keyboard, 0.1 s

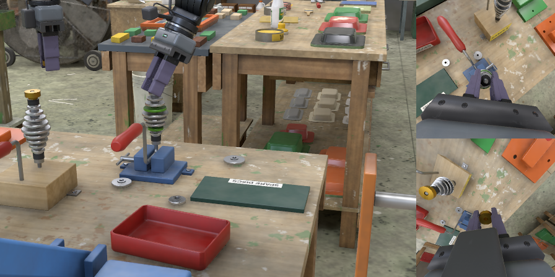R -333 281 1289, 0 100 0, -47 0 88, 27. L -116 327 1259, -43 87 -25, -50 1 87, 24. Base. Camera 513, 0 33 94, 100 0 0

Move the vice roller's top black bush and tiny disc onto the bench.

R> x27 L> r3 x24
